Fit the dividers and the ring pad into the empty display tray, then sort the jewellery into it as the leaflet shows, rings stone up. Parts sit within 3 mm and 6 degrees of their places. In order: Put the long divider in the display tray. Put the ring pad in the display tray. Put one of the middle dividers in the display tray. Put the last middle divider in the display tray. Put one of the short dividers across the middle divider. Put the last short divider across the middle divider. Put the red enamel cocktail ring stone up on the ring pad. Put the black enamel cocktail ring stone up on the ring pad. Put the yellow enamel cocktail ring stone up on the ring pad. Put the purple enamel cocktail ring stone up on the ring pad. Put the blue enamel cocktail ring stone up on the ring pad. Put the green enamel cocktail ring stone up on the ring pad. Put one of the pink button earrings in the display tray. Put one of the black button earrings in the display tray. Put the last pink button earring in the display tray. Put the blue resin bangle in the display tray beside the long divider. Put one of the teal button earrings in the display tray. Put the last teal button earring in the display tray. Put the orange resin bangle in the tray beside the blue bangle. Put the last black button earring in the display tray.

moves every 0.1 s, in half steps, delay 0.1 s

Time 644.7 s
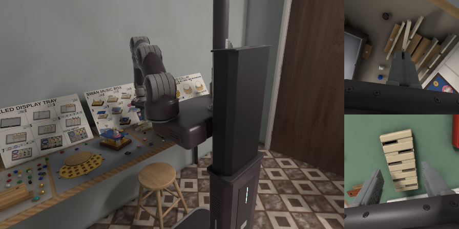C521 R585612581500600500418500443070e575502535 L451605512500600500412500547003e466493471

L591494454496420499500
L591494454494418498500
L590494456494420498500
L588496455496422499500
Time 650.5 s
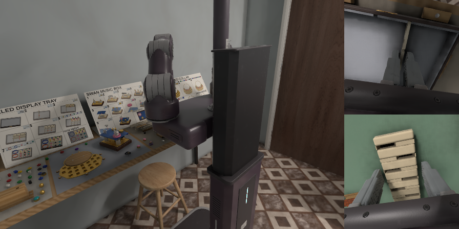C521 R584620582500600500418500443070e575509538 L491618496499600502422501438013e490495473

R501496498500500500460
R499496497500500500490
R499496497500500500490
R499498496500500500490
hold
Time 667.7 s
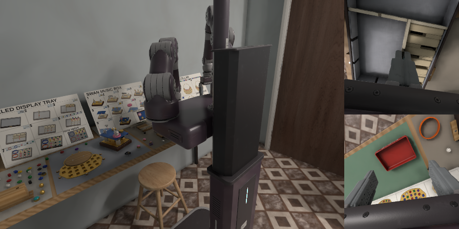C521 R556582540500600500407500464094e558465503 L499615510497600498438500579003e496499475

L501500498497500503500
L501500498497500503500
hold
hold
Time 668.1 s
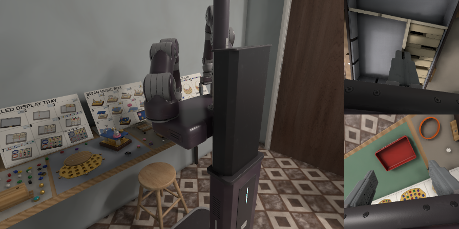C521 R556582540500600500407500464094e558465503 L499615510494600496438500579003e497500475

L501500498500498500510
hold
hold
L499498497
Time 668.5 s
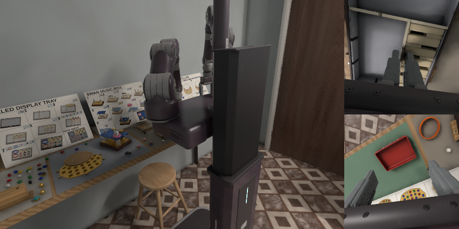C521 R556582540500600500407500464094e558465503 L499615511494600495438500578013e497500476

hold
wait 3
L499484497
L496468499
L482456503
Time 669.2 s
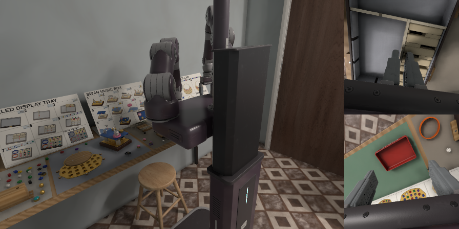C521 R556582540500600500407500464094e558465503 L498612511494600496438500578013e496498474

L464456507
L436468517503500499500
L412484524503500497503
L400494528
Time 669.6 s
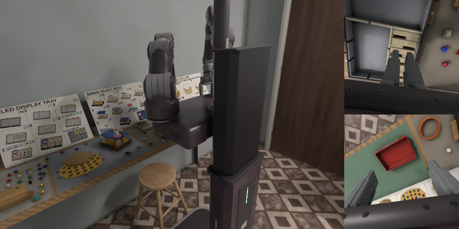C521 R556582540500600500407500464094e558465503 L486606514496600497438500578016e487494473

R499498497 L395498531501500498500
L393500530503500499500
L396500529504500499500
L394498528504500499500
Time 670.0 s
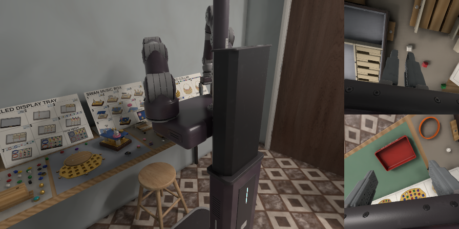C521 R556582540500600500407500464094e558465503 L463606521498600498438500578016e473498475

L394500528503500499500
L396502529503500499500
L400504530503500499500
L417512523504500499500
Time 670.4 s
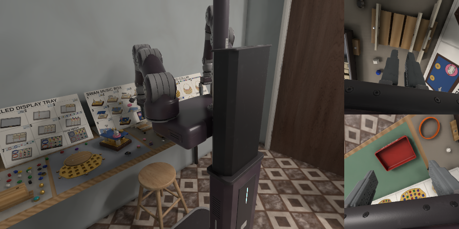C521 R556582540500600500407500464094e558465503 L440606527500600499438501578016e460507476

L438520515
L466526508502500501500
L487526502
L498516499
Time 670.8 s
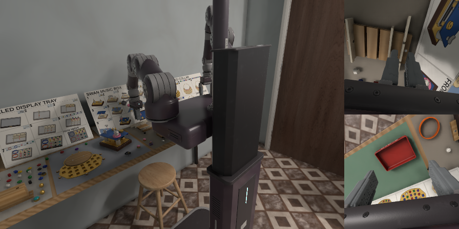C521 R556582540500600500407500464094e558465502 L431611530500600500438500578016e455515477

hold
hold
hold
L499504497
L499510497
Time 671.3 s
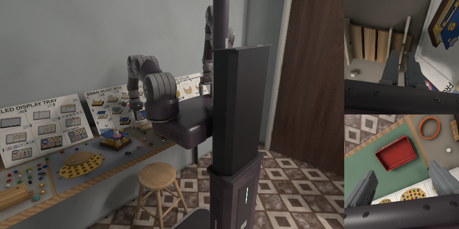C521 R556582540500600500407500464094e558465503 L432612530500600500438500578016e455516477

L499516497
L501520496
L501518496502500501500
L499512496
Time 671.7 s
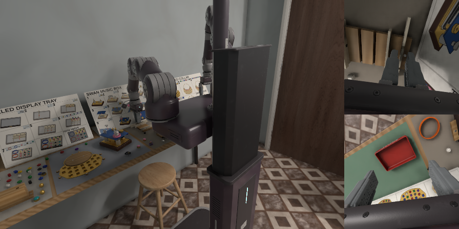C521 R556582540500600500407500464094e558465503 L432616530500600500438500578016e455519478

L499506497
hold
hold
L501498498500500500484
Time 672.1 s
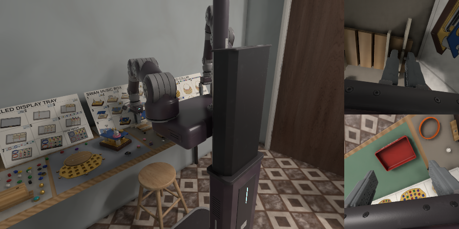C521 R556582540500600500407500464094e558465503 L431617530500600501438499578016e455519478

hold
hold
hold
hold
